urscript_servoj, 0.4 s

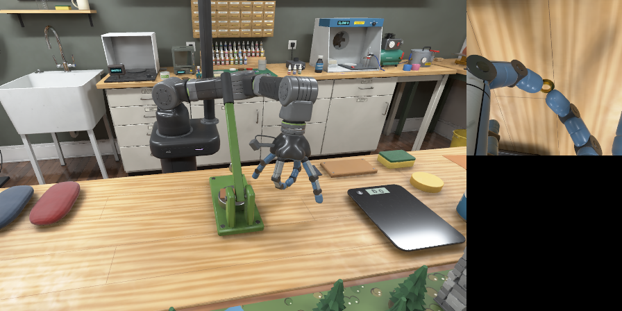R joints -64 79 -96 59 -103 -90 55, 593 311 41, 19 -9 -98, -61 77 -19, 11, tips 0 -13 132, 100 0 140, 0 14 132, -94 0 143. Camera 1131 76 456, -86 15 -49, 17 99 0
servoj([-1.1256, 1.3828, -1.6674, 1.0363, -1.7903, -1.5631, 0.9515])
rq_move(236)
set_thumb([0.000, -0.013, 0.132])
set_index([0.100, 0.000, 0.140])
set_middle([0.000, 0.014, 0.132])
set_ring([-0.094, 0.000, 0.143])

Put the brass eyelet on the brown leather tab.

servoj([-1.5158, 1.4175, -1.8303, 1.6128, -1.8027, -1.3763, 0.7148])
rq_move(255)
set_thumb([0.000, -0.011, 0.131])
set_index([0.094, 0.000, 0.143])
set_middle([0.000, 0.009, 0.129])
